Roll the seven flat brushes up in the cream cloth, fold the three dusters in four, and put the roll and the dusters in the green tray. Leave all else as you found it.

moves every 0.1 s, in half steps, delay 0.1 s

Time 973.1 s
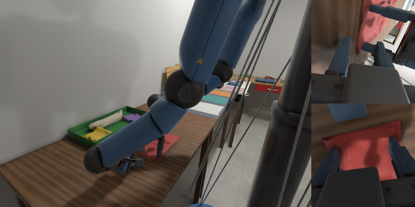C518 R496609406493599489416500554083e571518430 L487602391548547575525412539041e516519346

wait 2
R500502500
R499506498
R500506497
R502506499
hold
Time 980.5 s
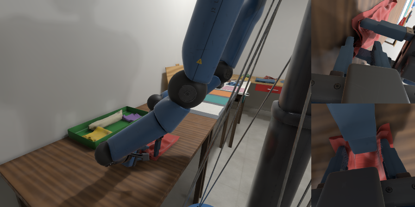C518 R496610406492599489416500554057e571518430 L490604400547547574526412539032e518520348

L487498472500500500504
L490498480
L493498488
hold
L499500498
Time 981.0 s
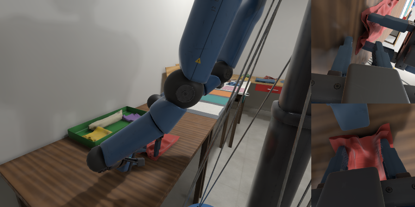C518 R496610406492599489416500554057e571518430 L487604393547547574526412539036e516519347

hold
hold
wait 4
R503506500500500500506
hold
hold
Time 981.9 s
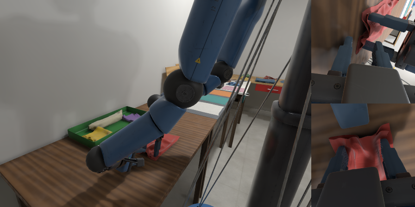C518 R496610406492599489416499554057e571518430 L487604393547547574526412539036e516519347

R503504500
hold
hold
R503506500499500498506
hold
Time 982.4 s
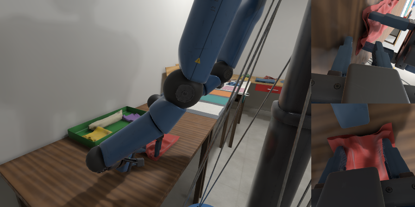C518 R496610406492599489416500554068e571518430 L487604393548547574526412539036e516519347

R501504502500500500505
hold
R502506499499498498506
hold
R503504500500500500506
